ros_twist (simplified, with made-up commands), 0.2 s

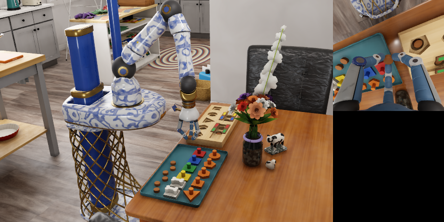R 385 -23 801, 0 1 -100, 78 62 0, 20, tips 0 -18 146, 15 9 146, -16 9 146. Base. Camera 943 -1432 1604, -39 83 -41, 91 40 -6

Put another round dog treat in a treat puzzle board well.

twist: {linear: {x: 0.005, y: 0.263, z: -0.001}, angular: {x: -0.03, y: 0.00, z: 0.42}}
gripper: {position: 0.005}
thumb: {thumb_x: 0.000, thumb_y: 0.000, thumb_z: 0.000}
index: {index_x: 0.000, index_y: 0.000, index_z: 0.000}
middle: {middle_x: 0.000, middle_y: 0.000, middle_z: 0.000}
cmd_vel: {linear: {x: 0.000, y: 0.000}, angular: {z: 0.00}}
